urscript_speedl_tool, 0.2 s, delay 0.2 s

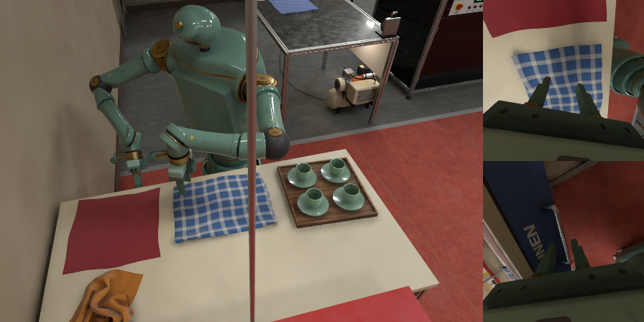R -445 1043 936, 14 77 -63, -17 64 75, 30. L -211 847 773, -1 100 1, 18 -1 98, 50. Base. Camera 1774, -2 69 72, 100 2 0

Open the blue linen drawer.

speedl(in_tool([0.002, -0.003, 0.022, 0.00, 0.00, 0.00]), a=5) # right
rq_move(185) # right
speedl(in_tool([0.000, 0.000, 0.000, 0.00, 0.00, 0.00]), a=5) # left
rq_move(139) # left
set_base([0.000, 0.000, 0.00])
